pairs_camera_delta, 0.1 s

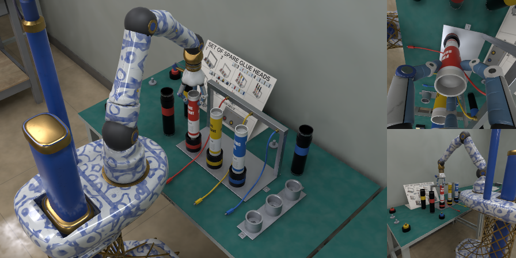R 0 -117 1808, 0 75 66, 92 -26 29, 39, tips 0 -27 146, 22 13 146, -26 14 146. Base. Camera 2132, 0 -73 -68

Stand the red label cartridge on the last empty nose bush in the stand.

position x=+0 y=+4 z=+3 grip=-15 thumb thumb_x=+0 thumb_y=+30 thumb_z=-16 index index_x=-35 index_y=-21 index_z=-25 middle middle_x=+37 middle_y=-22 middle_z=-26 | base forward=+0 left=+0 turn_left=+0.0
